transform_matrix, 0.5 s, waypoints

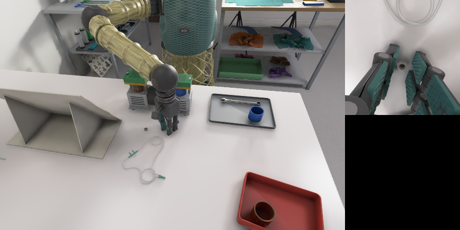R 895 2 18, 1 0 -100, -64 -77 0, 22. Base. Camera 1402 114 603, -69 -13 -71, -13 99 -5
matrix: 0.769 -0.640 0.007 0.895 -0.640 -0.769 -0.002 0.002 0.007 -0.003 -1.000 0.018; gripper: 0.022
base: 0.000 0.000 0.000

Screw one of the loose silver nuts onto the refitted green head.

matrix: 0.770 -0.638 0.006 0.895 -0.638 -0.770 0.001 0.002 0.004 -0.005 -1.000 0.018; gripper: 0.013
